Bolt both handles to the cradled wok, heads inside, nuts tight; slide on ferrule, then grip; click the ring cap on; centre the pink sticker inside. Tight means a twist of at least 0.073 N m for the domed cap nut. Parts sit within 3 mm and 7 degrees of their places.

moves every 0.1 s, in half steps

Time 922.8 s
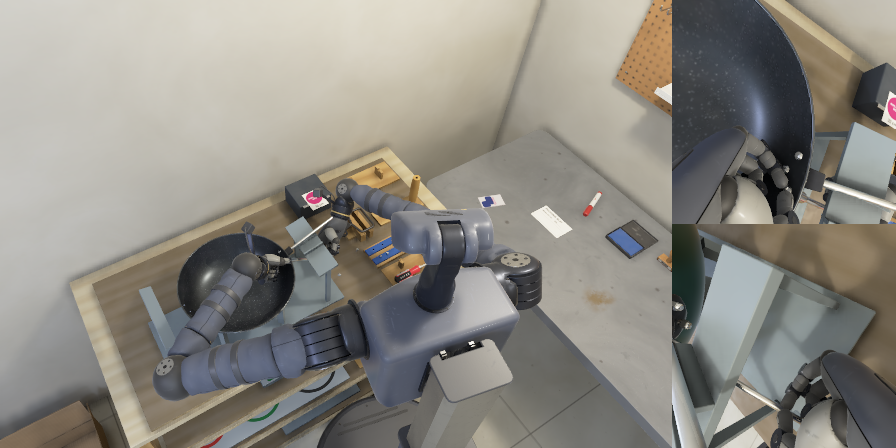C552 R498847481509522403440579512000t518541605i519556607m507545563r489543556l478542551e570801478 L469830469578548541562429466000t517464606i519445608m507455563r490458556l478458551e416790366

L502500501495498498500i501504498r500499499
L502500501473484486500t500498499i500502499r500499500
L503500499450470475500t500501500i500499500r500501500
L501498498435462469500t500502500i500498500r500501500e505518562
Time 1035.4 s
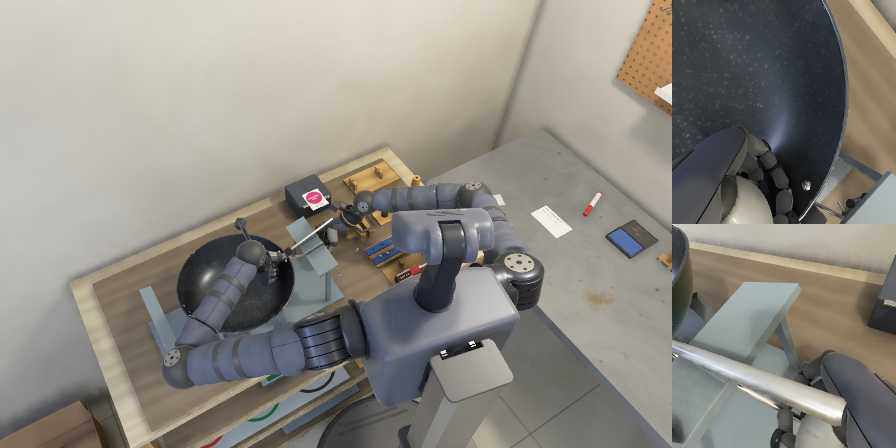C552 R492852490478568430430540560000t518541605i519556607m507545563r489543556l478542551e596785490 L465834472567554551561421502000t518464605i519446608m506456565r490458558l478459553e418795374

R499498497466478478500 L501500498520512514500
R499498497472482483500 L501500498517510512500
R498498499480486486500 L500500500513508510500
R500498500482488487500 L502500501511508509500
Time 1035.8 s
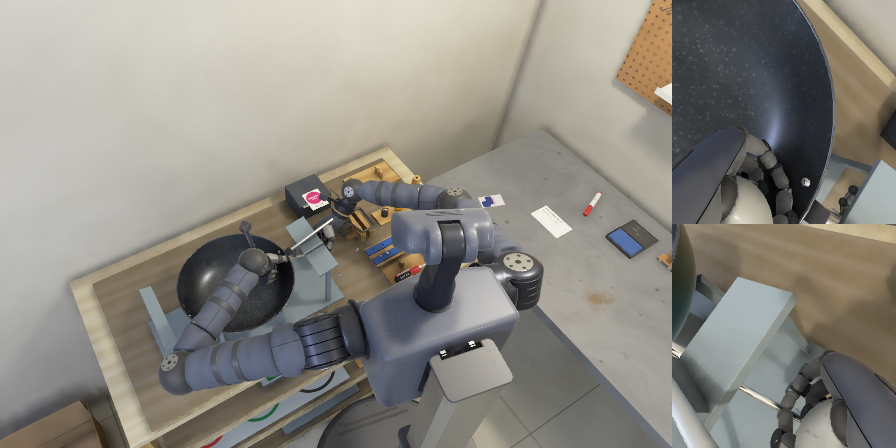C552 R492851489496555416430558542000t518542605i519556607m507545563r489543556l478542551e583789487 L465834472566553552568427489000t517464605i519446608m506456565r490458558l478459553e418794370

R500498500482488487500 L503500499512508508500
R498500499482488487500 L503500499512508508500
R497500501482488487500 L502500501512506508500
R498500499483488488500 L502500501512506508500
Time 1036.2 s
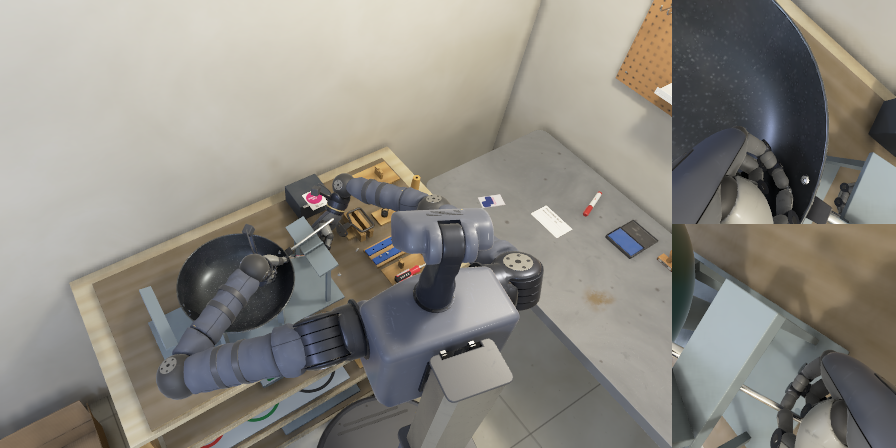C552 R492851489509542410433570526000t518541605i519556607m507545563r489543556l478542551e568790482 L465834472566552553571432479000t518464605i519446608m506456565r490458558l478459553e417793368

R499498497488492492500 L503500499506504505500
R500498496 L503500499503502503500
hold
hold
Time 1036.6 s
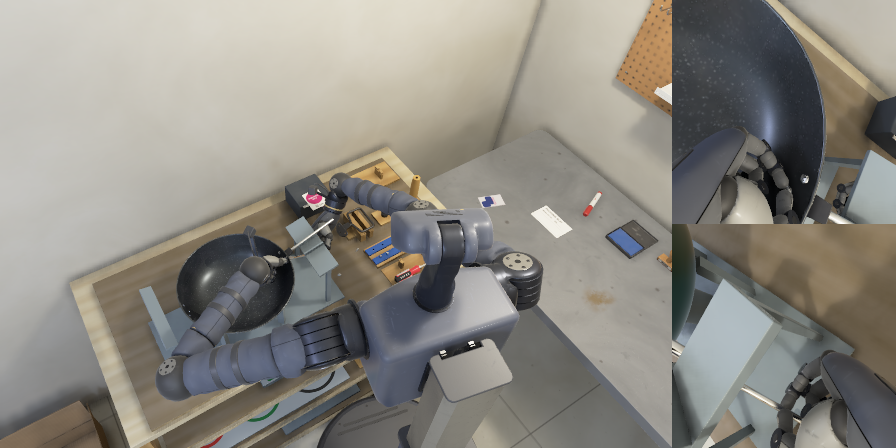C552 R493851489512539409434572522000t518542605i519556607m507545563r489543556l478542551e559790477 L465834472566553553572435476000t518464605i519446608m506456565r490458558l478459553e417792367

hold
hold
L500500500471480481500t499498500
L500500500443462461500t500499500i500501499e504518559
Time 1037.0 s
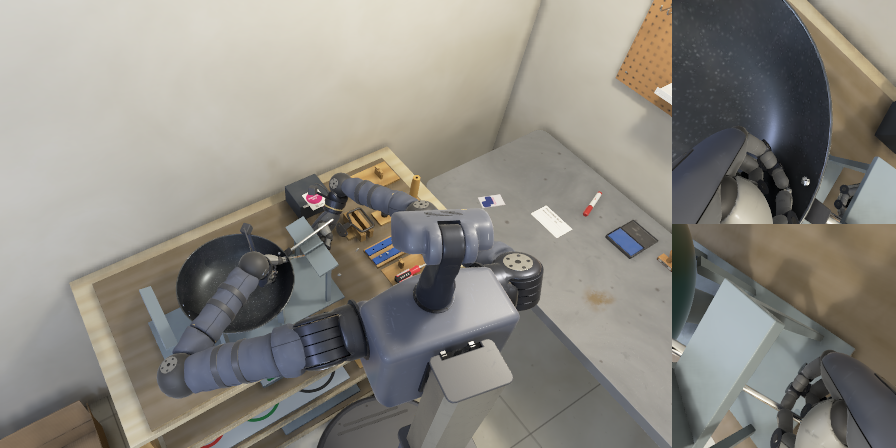C552 R493850489512539409434572522000t518542605i519556607m507545563r489543556l478542551e559790477 L465834471566553552566425492000t517464605i519446608m506456565r490458558l478459553e418793369

R499500502 L503498499428454450500t501501500i500499500
R499502502502502501500 L503498499428454450500t501502500i500498500
R499502502508506506500 L503496499447466463500t501504500i500496500
R503500503515510511500 L502496501467480476500
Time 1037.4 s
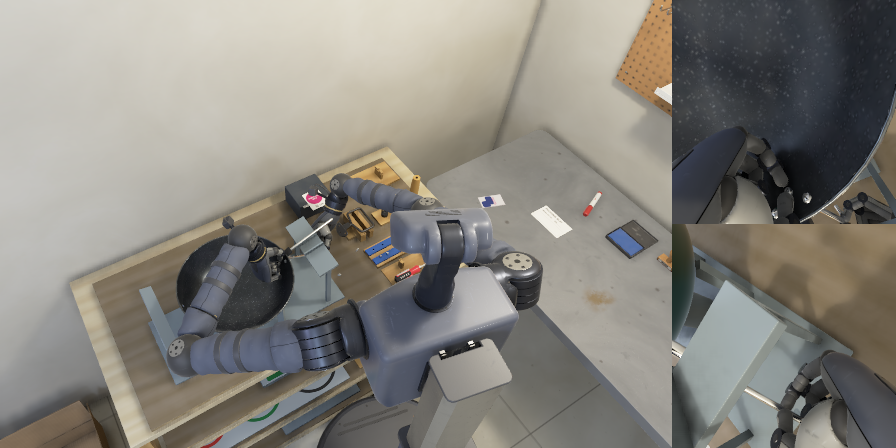C552 R492851489509543410433569527000t518542605i519556607m507545563r489543556l478542551e564790479 L465833471569554548536417542002t518467605i519443608m506456565r490458558l478459553e419797382

R506498501518512513500 L502496501477486483500t500502500i500497500
R503498499518514513500 L503498499478488486500t500499500i499497500m500500504r500500502l500501502
R501498498518514513500 L501498498480488486500t500498501m500500506l500501504
R501498498518512515500 L500500500480488486500i499498500m500500506r501503504l500500503
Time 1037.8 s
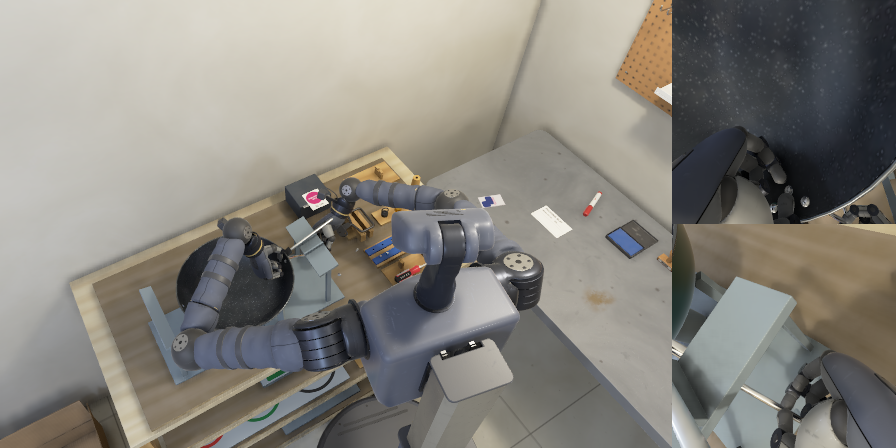C552 R492851489496555417430558542000t518542605i519556607m507545563r489543556l478542551e580790486 L465833471571554546522422558004t518467606i518440608m506456570r490458560l478460556e421799386

R501498498518512515500 L500500500480486486500m500500502r500502504l500500502
R502500501523516517500 L502498501485490489500m500500502r500501504l501500502
R504500502532522521500 L500498500494496495500m500500502r500500502
R503498499537524525500e563470515 Lt499501500r500500502
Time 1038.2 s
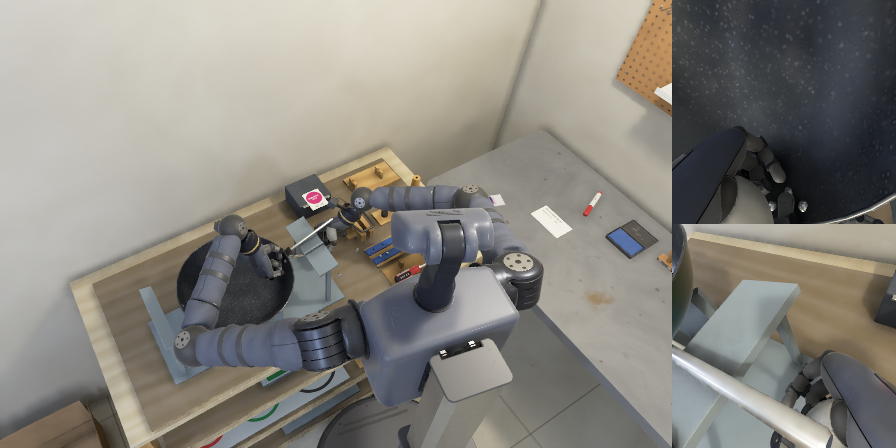C552 R492852490477569432431537562000t518542605i519556607m507545563r489543556l478542551e594788489 L465833471571554545514426566003t518466606i518439608m506457573r490460565l479460558e421799389

R501498498539524526500 Ll500501501
R502498496531520523500e530458511 Lm500500501
R499496493521516521500 L500500500
R498498495519514517500
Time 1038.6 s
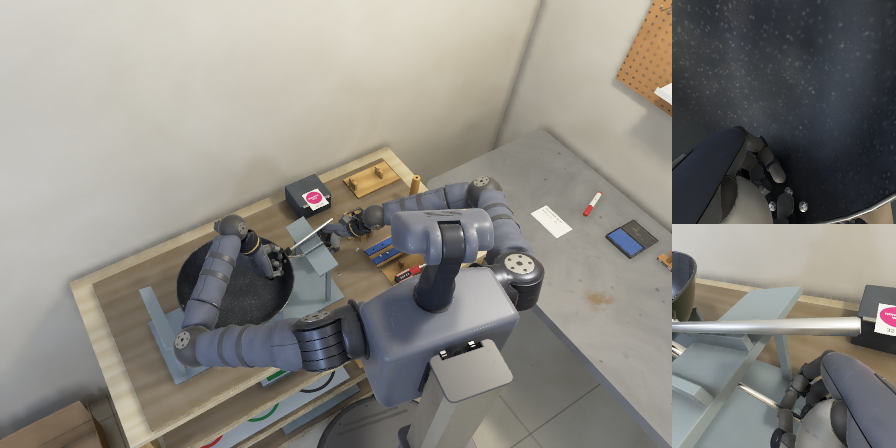C552 R491852490457576452436512576000t518542605i519556607m507545563r489543556l478542551e602782491 L465833471571554545514426566004t517467606i518439608m506457574r490460566l478461559e421799389

R501500498519514515500
R502498501521514516500
R500498500521514516500
R500500500523516517500 Lt501500500
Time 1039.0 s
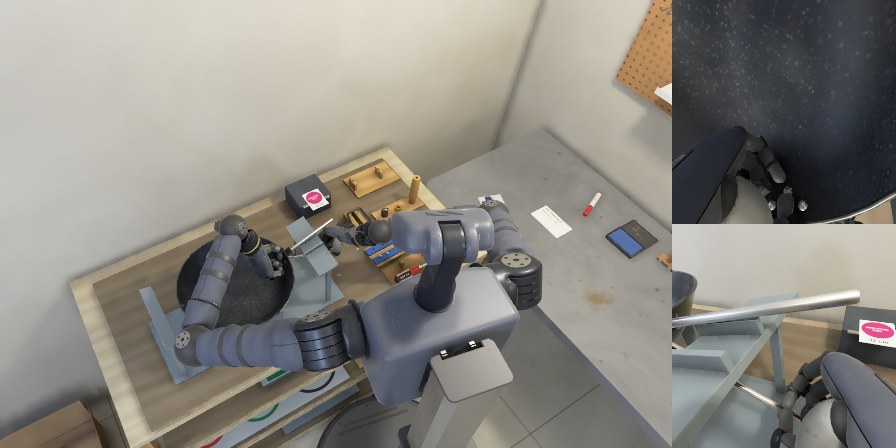C552 R491852490444577469444493583000t518541605i519556607m507545563r489543556l478542551e610798485 L465833471571554545514426566004t517467606i518439608m506457574r490460566l478461559e421799389

R499500497532520521500
R501500498539524526500
R501500498540526529500
R501502498536524527500
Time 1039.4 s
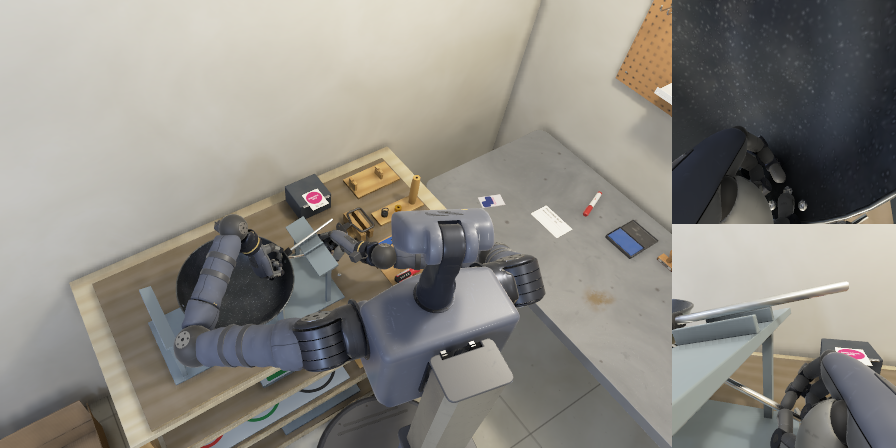C552 R490851491428569500463461585000t518541605i519556607m507545563r489543556l478542551e614822467 L465833471571554545514426566004t518467606i518439608m506457574r490460566l478461559e421799389

R501502498533522524500e492584391 Lt499500500
R499502497530520522500 L502502501
R499502497530520522500
R501504498529520519500e471546408 L504502502
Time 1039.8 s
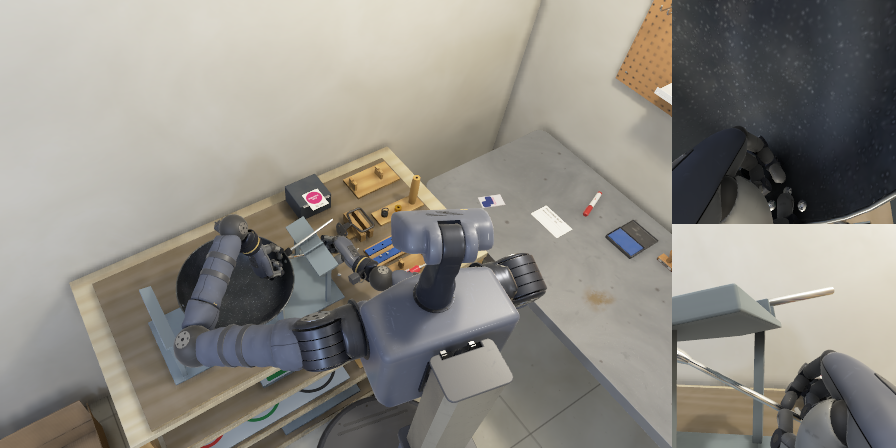C552 R490852492420554525484439578000t518541605i519556607m507545563r489543556l478542551e611838443 L465833471571554545514426566004t517467606i518439607m506457574r490460566l478461559e422799389

R501502498520512514500 Lt500500501
R498498499
hold
Lt501500501
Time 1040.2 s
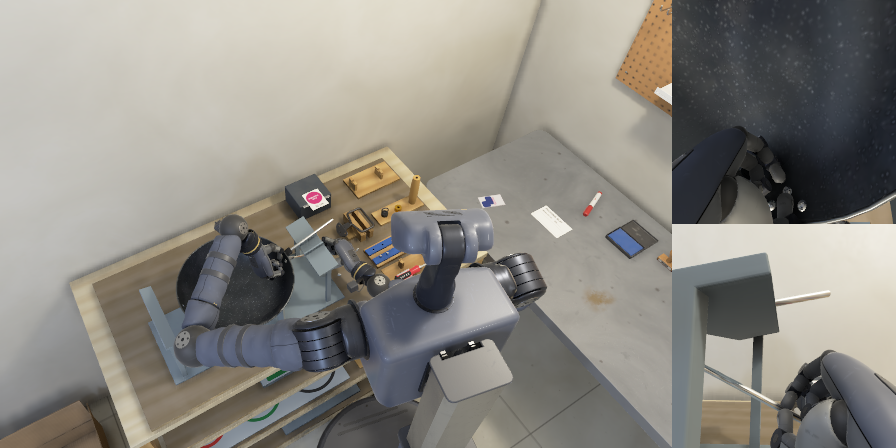C552 R490851492418549531489434574000t518541605i519556607m507545563r489543556l478542551e609841437 L465833471571554545514426566003t517466606i518439607m506457574r490460566l478461559e422800389

Li500500501
hold
Lt501501501
hold
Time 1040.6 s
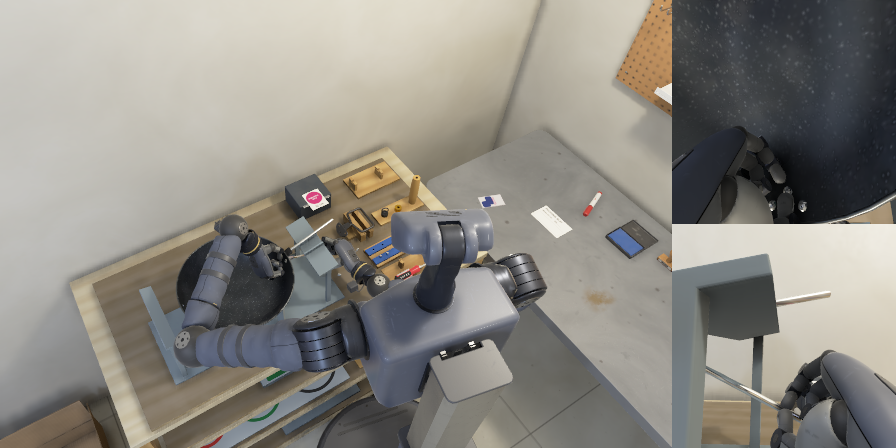C552 R490851492418549531489434574000t518541605i519556607m507545563r489543556l478542551e609841437 L465833471571554545514426566003t518466606i518440608m506457574r490460566l478461559e422800389

hold
hold
hold
hold
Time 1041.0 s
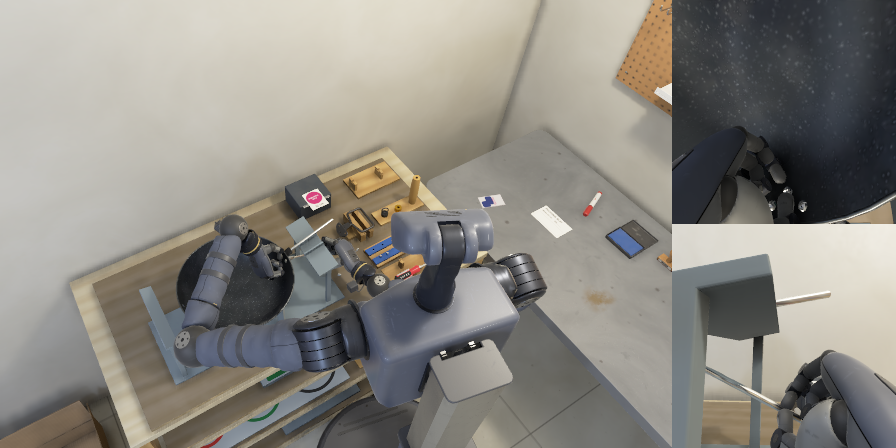C552 R490851492418549531489434574000t518541605i519556607m507545563r489543556l478542551e609841437 L465833471571554545514426566003t518466606i518440608m506457574r490460566l478461559e422800389

hold
Lt500501501
Lt500497500i500504500
Lt500496500i500505500
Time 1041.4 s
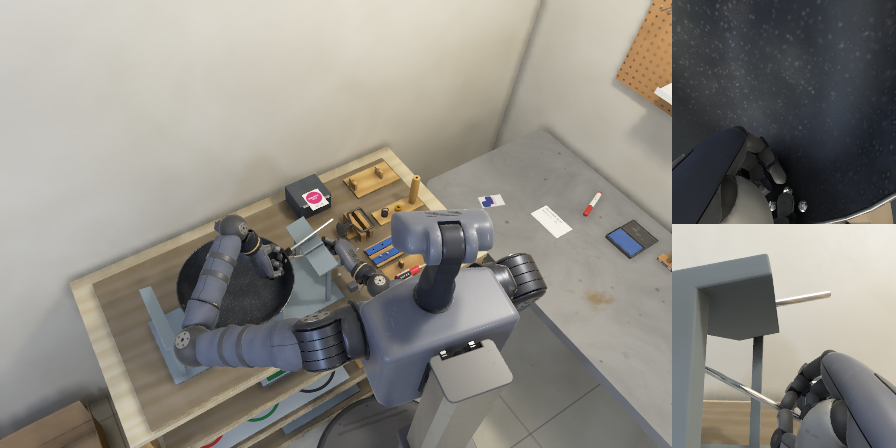C552 R490851492418549531489434574000t518541605i519556607m507545563r489543556l478542551e609841437 L465833471571554545514426566001t517466606i518441608m506457574r490460566l478461559e422800389

Lt500501500i501505500
Li501505500
Li500505500
Lt500499500i500501499l501500500
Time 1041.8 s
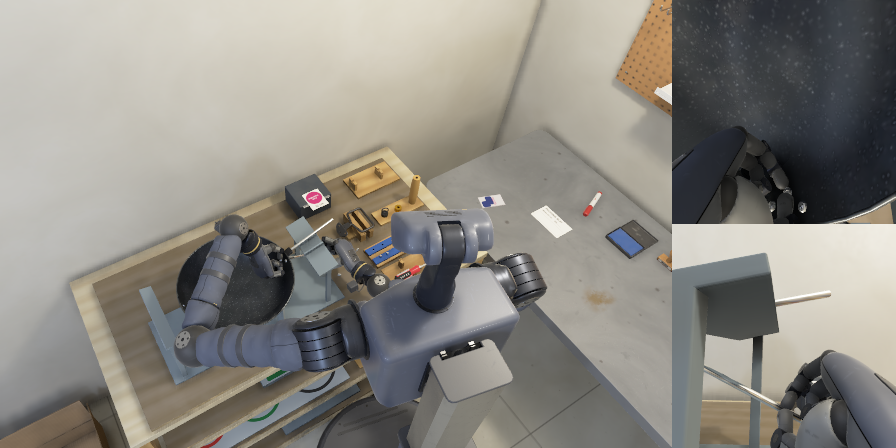C552 R490851492418549531489434574000t518541605i519556607m507545563r489543556l478542551e609841437 L465833471571554545514426566000t517467606i519447608m506457574r490460566l478461559e422800389

Lt500496499i500501498m500500498r500499498l501500498
Lt501496498m500500497r500500497
Lt501496499i501503499m500500497r500500497l500500497
Lm500500497r500500497
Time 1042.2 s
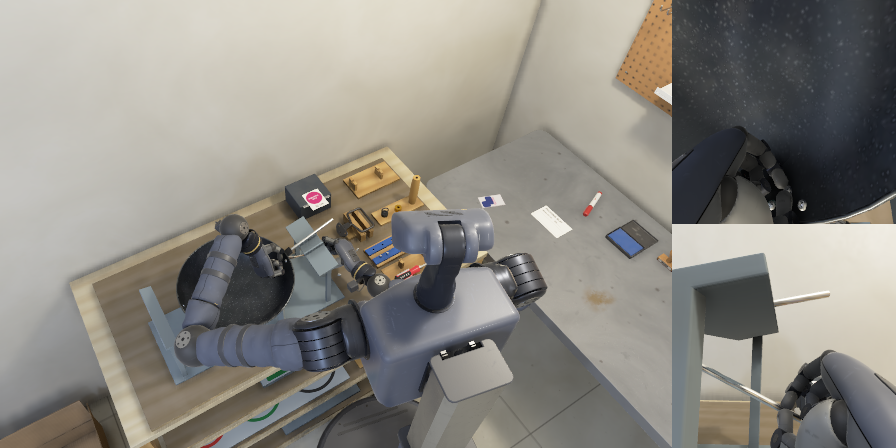C552 R490851492418549531489434574000t518541605i519556607m507545563r489543556l478542551e609841437 L466833471571554545514426566000t517464605i519446607m506457571r490460563l479461557e422800389

Lm500500497r500500497l500500498
Lm500500497l501499498
R500498500500500500500
Lm500499498r500499498l500499498
hold
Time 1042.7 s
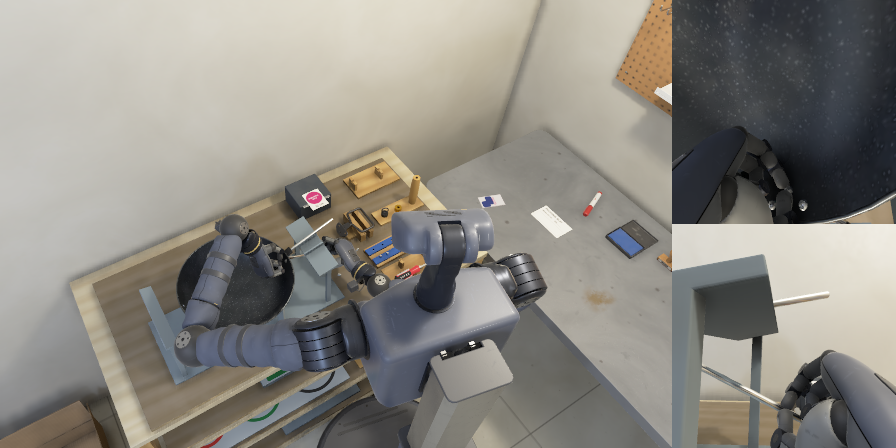C552 R490851492419549532489434574000t518541605i519556607m507545563r489543556l478542551e609841437 L466833471571554545514426566000t517464605i520447608m506456567r490460560l479460554e422800389

R498500499498498499500
R500498500488492492500 L499502502506504505500
R499496502478486486500e523470565 L499502502515510511500
R500496500473482481500 L500502500518512513500m500500499r500499500
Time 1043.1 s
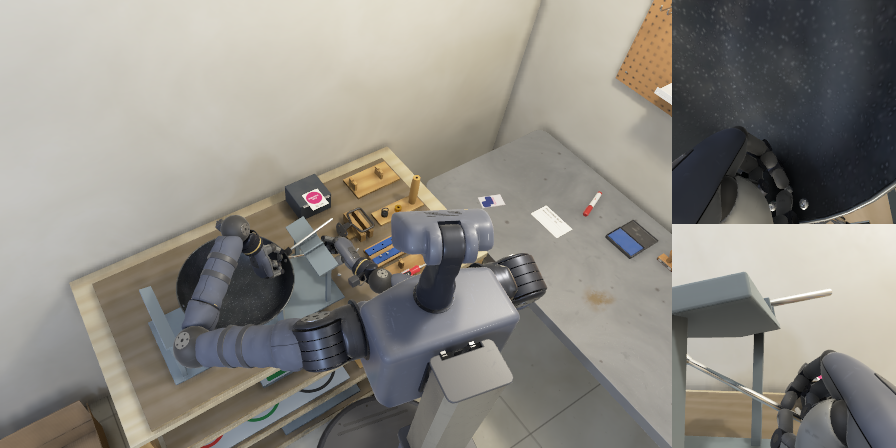C552 R490851492420555523482441578000t518541605i519556607m507545563r489543556l478542551e611838444 L466833471571554546519423561000t517464605i520447608m506456566r490459559l478459553e421799388

R500498500472480479500 L502502501518512513500
R498500499468478479500 L502502501518512513500
R498498499465476475500 L500502500520514514500
R498496499461474474500 L500502500524514515500
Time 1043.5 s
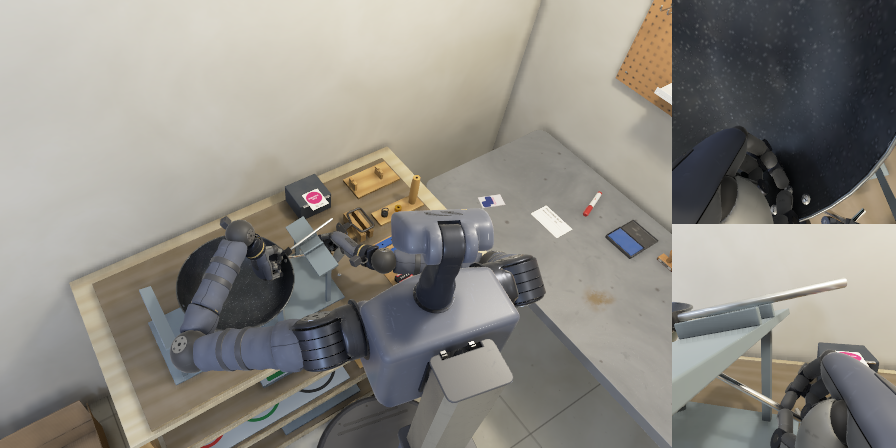C552 R490852491429570497461464585000t518542605i519556607m507545563r489543556l478542551e614823466 L465833471570554547532418547000t518464605i520447607m506456565r490458559l478459553e420798385

R498498499460474473500 L502502501525516518500
R500498500463476475500 L502502501521514516500
R499494502470480480500 L502500501517512512500
R499494502475484482500 L502500501516510509500
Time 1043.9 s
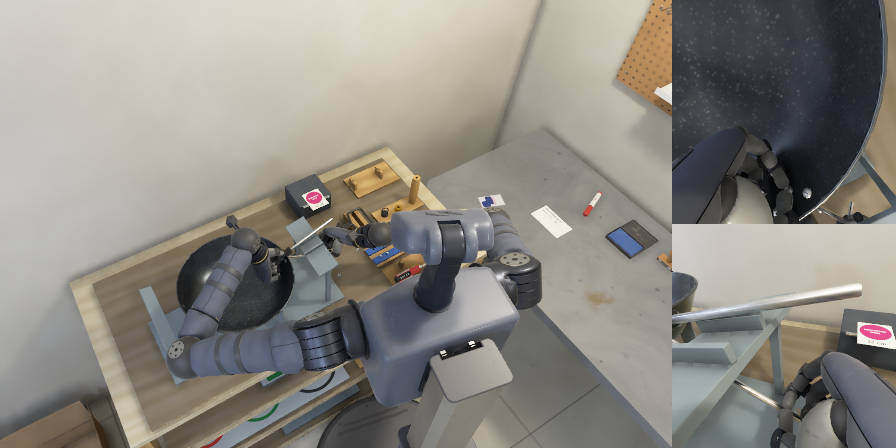C552 R491852490446577467443495582000t518542605i519556607m507545563r489543556l478542551e610800484 L465833471568555548545416530000t518464606i520447607m506456565r490458559l478459553e419797381

R500496500478486486500e461410542 L502502501514508508500
R500498500478486486500 L502500501513508510500
R499498502479486484500e456426524 L502500501513508510500
R499498506477486483500e465464510 L502500501516510509500
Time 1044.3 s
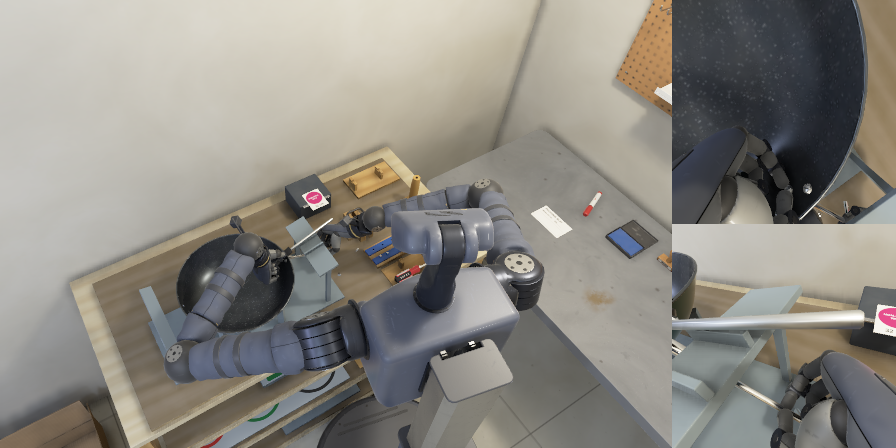C552 R491852490459576450435514575000t518542605i519556607m507545563r489543556l478542551e601782491 L465834471568554550553417519000t518464606i520447608m506456565r490458559l478459553e419796378

R498498504471484481500e473512497 L502500501518512513500
R500498500466478478500 L502500501521514516500
R502500496463476475500 L502500501522514514500t500499500i499501499
R499498497466476478500 L500500500520514514500i500501499m500500501l500500501
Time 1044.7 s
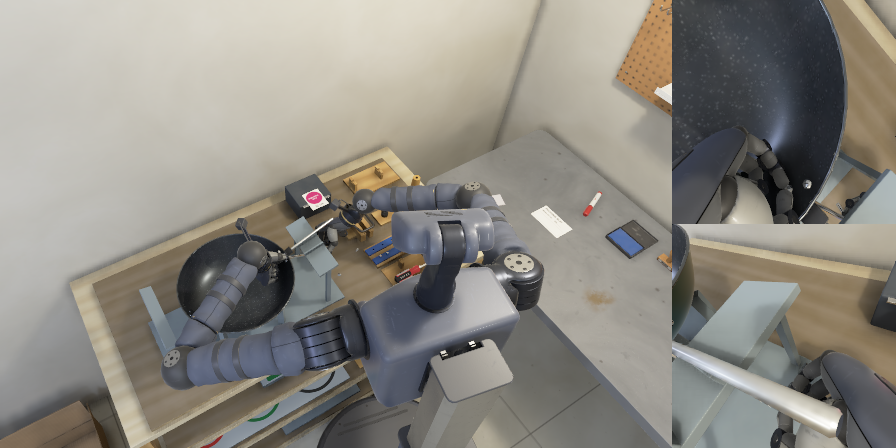C552 R492852490480567428430542558000t518542605i519556607m507545563r489543556l478542551e593786490 L465834472567554551562422501000t518464606i519446608m506456565r490458559l478459553e418795373

R496498498472482483500 L500500500517510512500m500500502r500500501
R498498499478486486500 L501500498513508510500
R500498500480486486500 L503502499512508508500
R498500499482488487500 L502502501512508508500
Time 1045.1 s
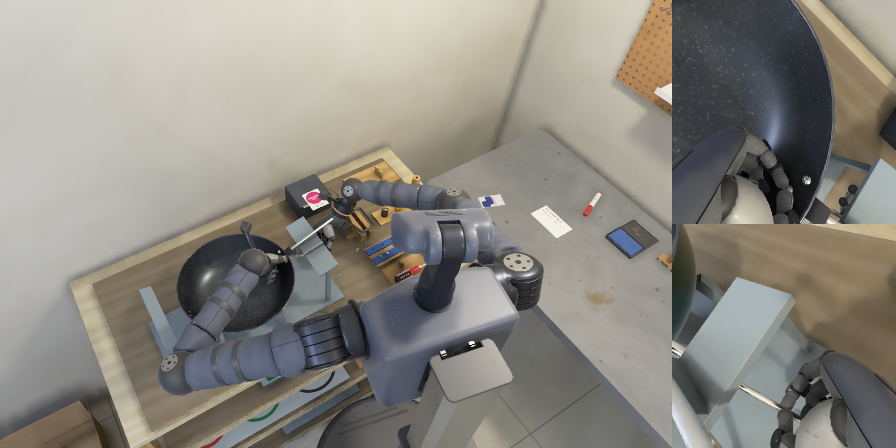C552 R492851489497554416430559540000t518542605i519556607m507545563r489543556l478542551e580789487 L465834472567553552568427488000t518463606i519446608m506456567r490458560l478459554e418794370

R498500499482488487500 L502500501511508509500
R498500499482488487500 L502500501511506509500i500503499
R498500499483488488500 L502502501512506508500t499499499
R499498497489492491500 L503502499508504506500t499498499i500504498m500500499r500500499l501500499
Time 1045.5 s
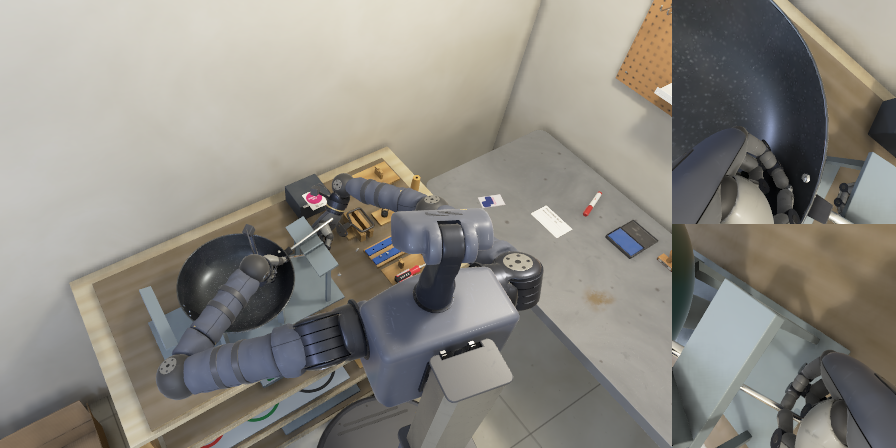C552 R492851489509541409433570525000t518542605i519556607m507545563r489543556l478542551e564790480 L465834472566553553571433478000t518464606i519446608m506456567r490458560l478459554e417793367

R500498496495496496500 L503500499m500500498
hold
L504500502500500500500
hold
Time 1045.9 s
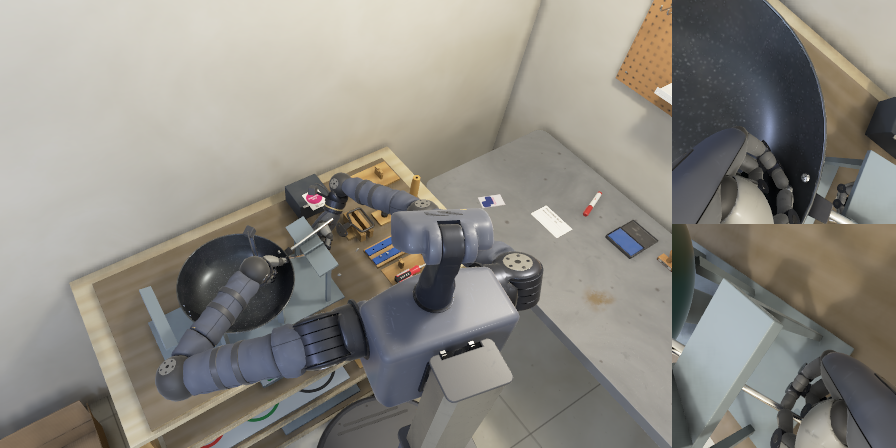C552 R493851489512539409435572522000t518542605i519556607m507545563r489543556l478542551e560790478 L465834472566553553571434476000t518464606i519446608m506456565r490459559l479459553e417792367

R498500499500500500500
hold
hold
hold
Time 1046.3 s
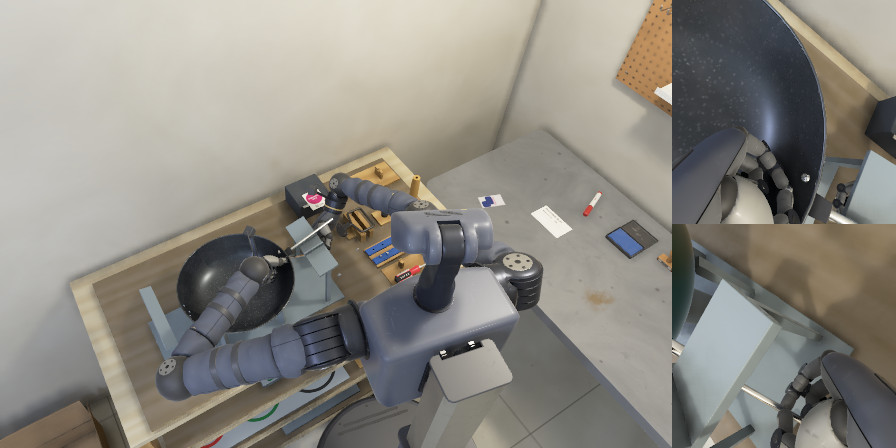C552 R493851489512539409435572522000t518542605i519556607m507545563r489543556l478542551e559790477 L465834472566552553571434476000t518464606i519446608m507456565r490459559l479459553e417792367

L502500501471480481500t499499500i500502499
L501500498443462461500t500501500i500501500e504518559
L503498499430454451500t501502500i500498500
R500502504502502501500 L502496501428456450500t501503500i500496500
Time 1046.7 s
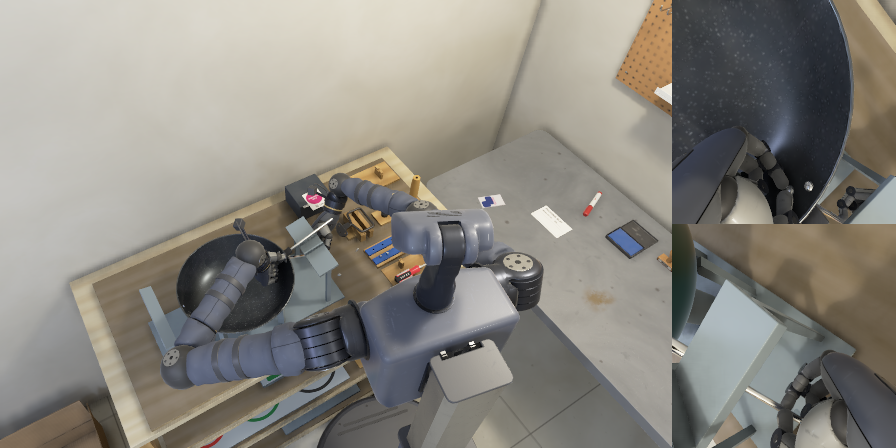C552 R492850488512539409435572522000t518542605i519556607m507545563r489543556l478542551e559790477 L465834471567554551555418515000t518465606i519446608m507456565r490459559l479459553e418796376

R501500503508506506500 L502494501445468462500t500504500i499495500
R504500502515510511500 L503496499467480476500t500503500
R506498501518512513500 L503498499476486485500t500500501i499496500m500501504r500500502l500501502
R503498499518512513500 L503498499480486486500m500500502r500501505
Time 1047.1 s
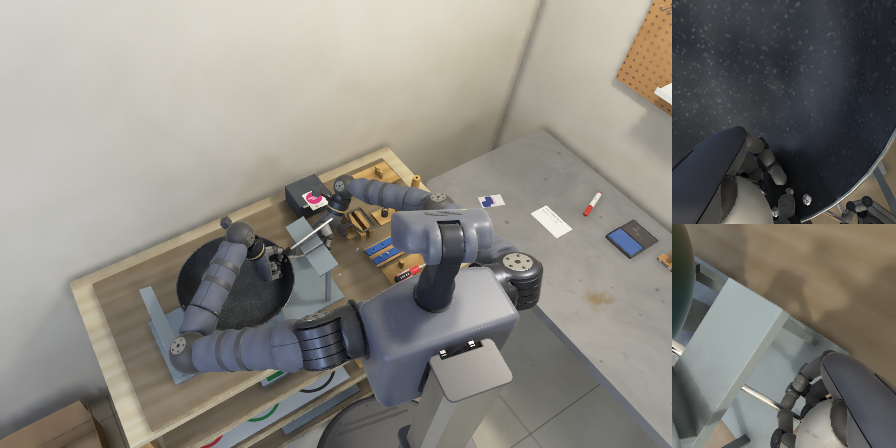C552 R492851489504548412432566533000t518542605i519556607m507545563r489543556l478542551e573790484 L465833471570554547531418549004t518468606i518441608m506456566r490459559l479460554e420798385

R501498498518512515500 L500498500480486486500m500500503
R500498500518512515500 L498500499480488486500m500500502r500501504l500500502
R502498501518514513500 L500500500480488486500m500500502l500500502
R503500499524516515500 L502498501483490488500t499500500m500500502r500500502
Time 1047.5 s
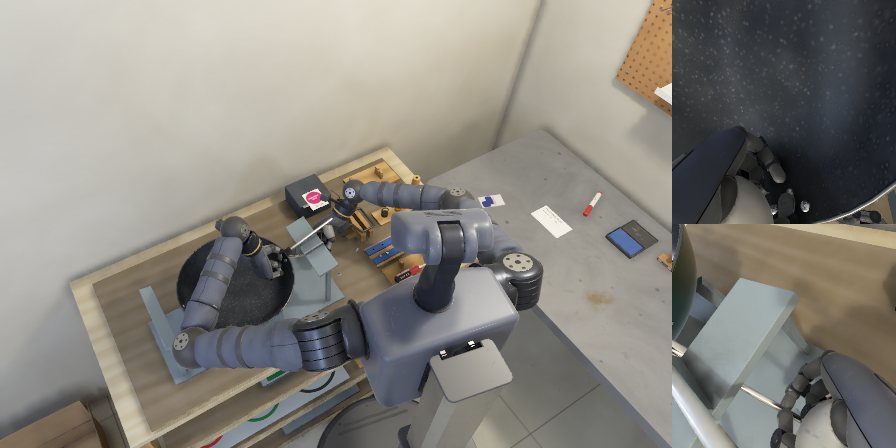C552 R492851489491559420430553547000t518542605i519556607m507545563r489543556l478542551e586789488 L465833471571554546517424563004t518467607i518439608m506456570r491460564l479460556e421799388

R503500499532520521500 Lm500500502l500500502
R503498499536524527500e566470514 Lm500500502
R501498498538526528500 Lm500500502l500500502
R502498496531522523500 L501500498m500500502
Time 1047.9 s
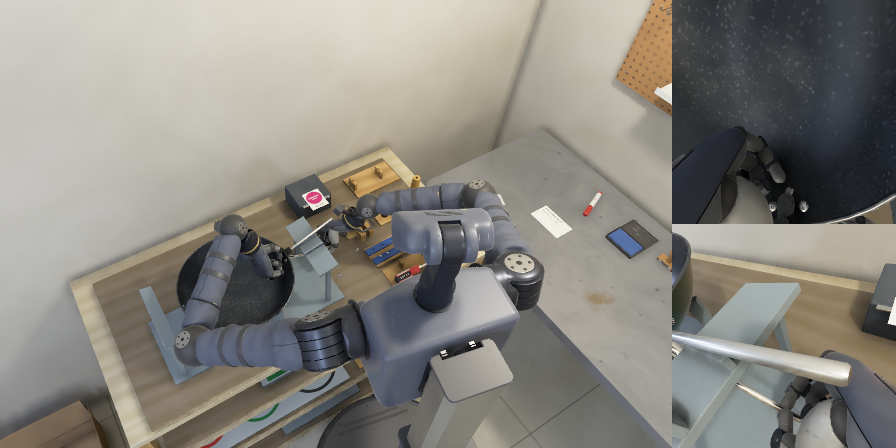C552 R492852490467574442433525570000t518542605i519556607m507545563r489543556l478542551e599783491 L465833471571554545514426566004t517467607i518439608m507456572r491460566l478460558e421799389

R499498493522514519500 Lm500500502
R498498495519512517500
R499500497519514515500
R500498500521514516500
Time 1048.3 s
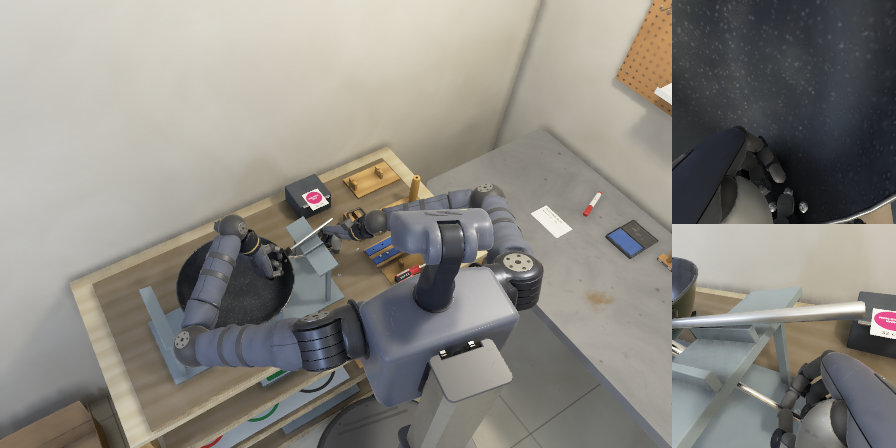C552 R491852490452577458439505579000t518542605i519556607m507545563r489543556l478542551e606789489 L465833471571554545514426566004t517467607i518439608m507457573r491460566l478460559e421799389

R502498501521514516500
R500500500523514517500
R499500497530520522500
R501500498537524525500
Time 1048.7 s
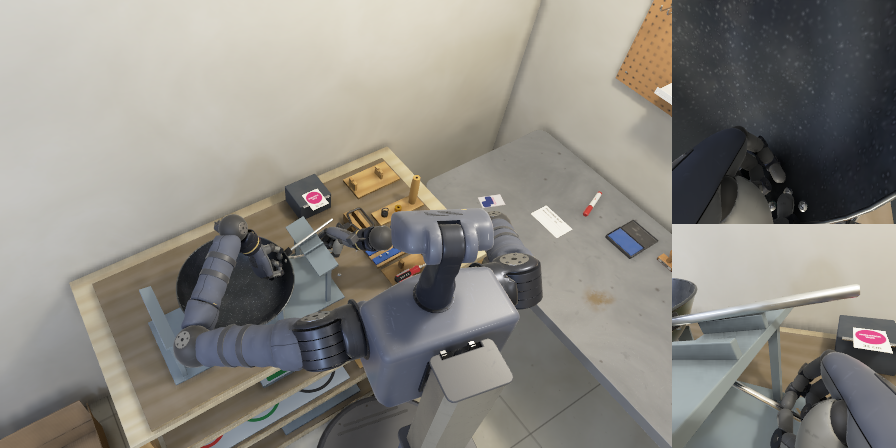C552 R490852490438576478449483584000t518542605i519556607m507545563r489543556l478542551e612809478 L465833471571554545514426566004t517467607i518439608m507457574r491460566l478460559e421799389

R501500498540526529500
R501500498538526528500e502604389 Lt501500500
R501502498533522524500 L502500501
R499502497530520522500
